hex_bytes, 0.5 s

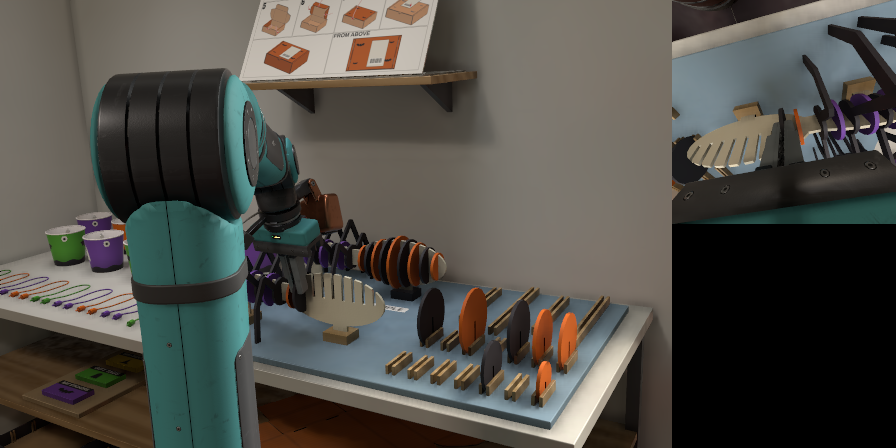R -85 369 1163, 13 97 22, -85 -1 53, 4. Camera 475, -1 22 97, 100 6 0

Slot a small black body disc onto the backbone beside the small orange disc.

807800808803800809FFF
